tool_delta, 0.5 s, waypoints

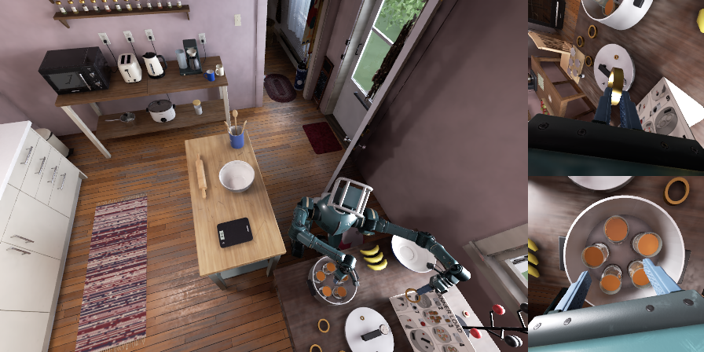R 503 1353 217, 11 98 -16, -81 0 -59, 84. L 869 1250 130, -55 77 -32, 66 63 40, 14. Base. Camera 1565, 4 83 55, 100 -4 0

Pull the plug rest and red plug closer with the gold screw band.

R590387521527540434500 L558514580509531531492 B500500500
